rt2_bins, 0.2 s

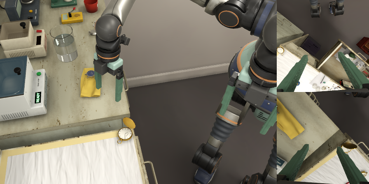R 396 -470 102, 13 -2 -99, 10 100 0, 74. L 404 -74 268, 0 0 -100, 0 100 0, 80. Camera 807 -77 751, -54 -36 -76, -55 83 -1

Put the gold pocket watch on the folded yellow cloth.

0 138 145 128 128 133 133 20 128 128 128 128 128 128 0
